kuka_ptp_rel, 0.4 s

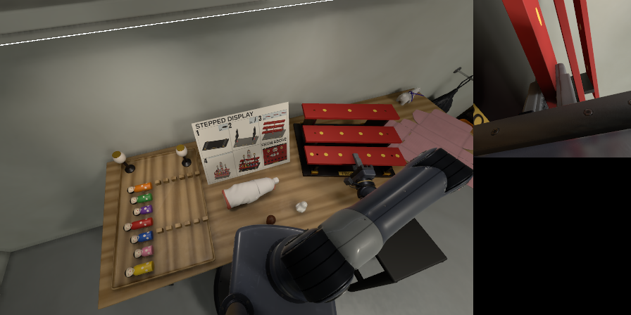R joints 53 86 76 -59 -81 105, 543 -327 89, 100 8 0, 0 0 100, 12. Torso joints 573. Base. Head 6 57. Camera 11 159 825, 54 6 -84, 10 -99 0

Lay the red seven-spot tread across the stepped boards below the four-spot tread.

PTP_REL {A1 -0.17, A2 2.12, A3 -1.90, A4 0.20, A5 -0.07, A6 -0.22}
GRIP(0.0)
